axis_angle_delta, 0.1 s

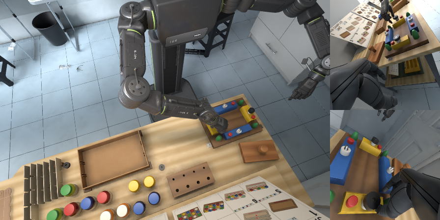R 493 43 38, 0 -1 -100, 48 88 0, 17, tips 10 19 104, 13 60 106, 5 37 62, -8 34 55, -18 32 50. L 474 468 73, 0 0 -100, -51 86 0, 26, tips 13 -12 105, 13 -65 105, 5 -37 62, -8 -33 55, -18 -33 50. Base. Camera 695 -289 845, -42 14 -90, 33 94 -1

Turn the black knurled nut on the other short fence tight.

right position: -2.6 0.5 0.1; rotation: 0.87 -0.44 -0.22 0.4; thumb: 0.3 0.0 0.1; index: 0.0 0.0 0.0; middle: 0.0 0.0 0.0; ring: 0.0 0.0 -0.1; little: 0.0 0.0 -0.1
left position: -0.1 -0.3 0.2; rotation: 0.81 -0.53 -0.24 0.1; thumb: 0.0 0.1 0.0; middle: 0.0 0.0 0.0; ring: 0.0 0.0 0.0; little: 0.0 0.0 0.0
base: 0.0 0.0 0.0
